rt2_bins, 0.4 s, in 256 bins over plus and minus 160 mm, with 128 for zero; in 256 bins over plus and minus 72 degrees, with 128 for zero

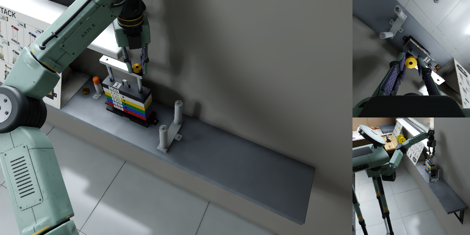R 755 87 266, -1 0 -100, -52 85 1, 27. Base. Camera 262 -176 806, 54 15 -83, 30 -95 2

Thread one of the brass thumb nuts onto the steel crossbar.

0 127 128 126 128 127 218 176 128 128 128
